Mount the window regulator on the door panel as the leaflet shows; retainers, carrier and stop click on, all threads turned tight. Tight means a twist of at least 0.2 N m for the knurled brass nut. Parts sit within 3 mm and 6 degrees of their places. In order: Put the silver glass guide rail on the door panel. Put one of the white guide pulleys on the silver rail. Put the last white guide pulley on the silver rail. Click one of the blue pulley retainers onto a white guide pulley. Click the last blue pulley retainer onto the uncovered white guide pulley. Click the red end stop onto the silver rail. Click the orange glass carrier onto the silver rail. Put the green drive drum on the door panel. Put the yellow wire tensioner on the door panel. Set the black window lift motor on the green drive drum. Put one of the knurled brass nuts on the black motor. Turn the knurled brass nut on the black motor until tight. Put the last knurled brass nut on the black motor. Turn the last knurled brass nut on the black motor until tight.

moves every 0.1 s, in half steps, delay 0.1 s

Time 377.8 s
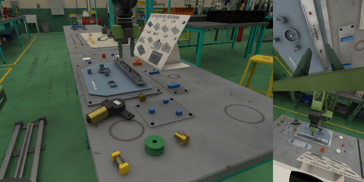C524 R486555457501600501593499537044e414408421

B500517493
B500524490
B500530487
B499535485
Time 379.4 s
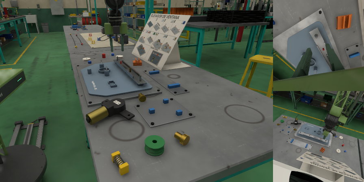C524 R471555490501600501599499514044e393408473

B483565472
B482563473
B482560474
B481556475
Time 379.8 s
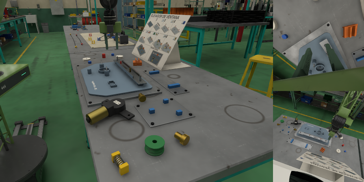C524 R463555502501600500600499505044e383408491

B481551477
B483547479
B484542481
B485536484
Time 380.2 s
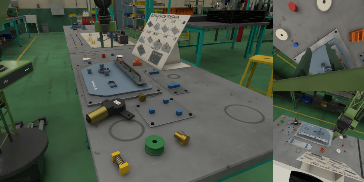C524 R455555512501600500600499498044e375408507

B487530486
B489525488
B491519491
B494513494
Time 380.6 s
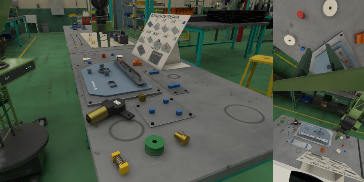C524 R450555518501600500600499494044e370408516

B497507497
hold
hold
hold
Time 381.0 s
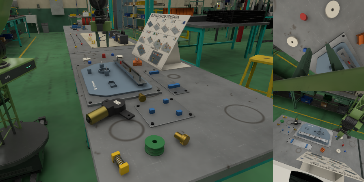C524 R448555519501600500600499493044e368408519

hold
hold
R517500517500502500520
R533500538500504500500
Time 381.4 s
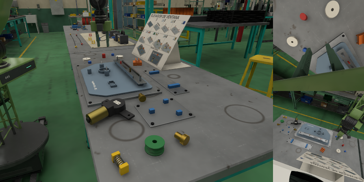C524 R449555519501600500600499492044e368408518

R547502555499506503500
R556500561501506502500
R560504566500506500500
R556510561500506500500
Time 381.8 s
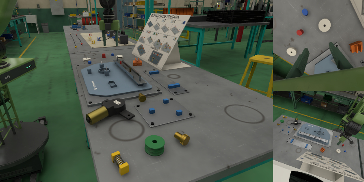C524 R460555531500600500599500488064e374412524

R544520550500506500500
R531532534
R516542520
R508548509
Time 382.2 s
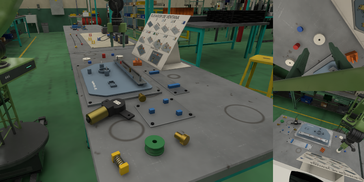C524 R468561541500600500599500485064e383419530

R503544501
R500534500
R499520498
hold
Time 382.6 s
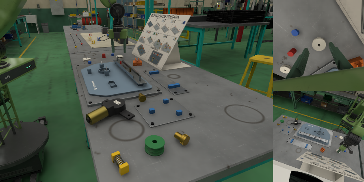C524 R469569542500600500599500485064e388423532

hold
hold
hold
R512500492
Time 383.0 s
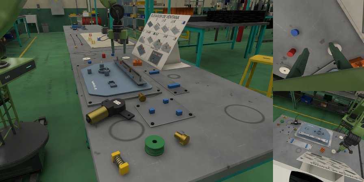C524 R469569541500600500599500485064e389423532

R524500481
R532500473
R534500472500502500500
R531500474
